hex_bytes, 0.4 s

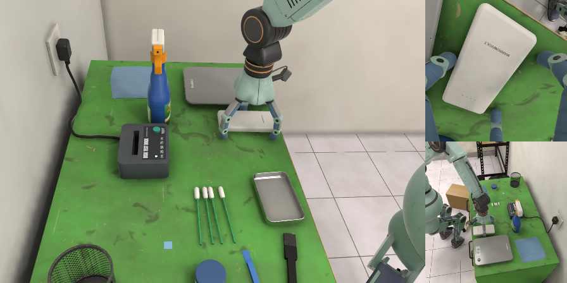R 130 539 646, 1 100 0, 6 0 -100, 115, tips 0 -64 147, 57 33 147, -57 33 147. Camera 554, 6 68 73, 100 -9 0

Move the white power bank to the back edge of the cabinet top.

80180181A80080080053680080580075A7A58018A37A17FD
